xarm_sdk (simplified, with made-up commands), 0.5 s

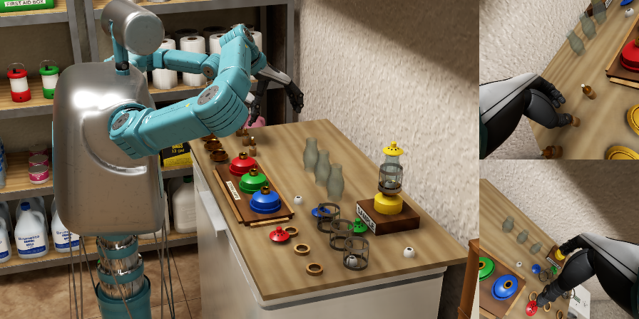R 445 -193 347, 0 0 -100, 100 0 0, 96, tips 15 -12 123, 21 106 124, 4 106 125. L 489 287 117, 0 0 -100, -93 36 0, 24, tips 15 -26 125, 21 -65 126, 4 -65 126. Base. Camera -38 -1675 957, 22 87 -44, 97 -26 -2
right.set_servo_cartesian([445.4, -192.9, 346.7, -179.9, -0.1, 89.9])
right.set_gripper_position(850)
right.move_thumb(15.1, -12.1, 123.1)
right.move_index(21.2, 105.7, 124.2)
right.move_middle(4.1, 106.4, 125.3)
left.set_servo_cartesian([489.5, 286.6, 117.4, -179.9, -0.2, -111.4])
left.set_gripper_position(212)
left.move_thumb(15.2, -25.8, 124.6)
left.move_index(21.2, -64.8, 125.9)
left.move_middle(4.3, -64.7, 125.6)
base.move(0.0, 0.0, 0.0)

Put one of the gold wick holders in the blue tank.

right.set_servo_cartesian([445.4, -193.0, 346.7, -179.9, -0.1, 89.9])
right.move_thumb(15.0, -12.0, 123.1)
right.move_index(21.2, 105.6, 124.3)
right.move_middle(4.0, 106.3, 125.3)
left.set_servo_cartesian([495.9, 305.1, 109.3, -179.9, 0.0, -111.3])
left.set_gripper_position(150)
left.move_thumb(15.2, -31.4, 123.8)
left.move_index(21.2, -62.0, 125.3)
left.move_middle(4.3, -62.1, 125.1)
base.move(-0.2, 0.2, 0.0)
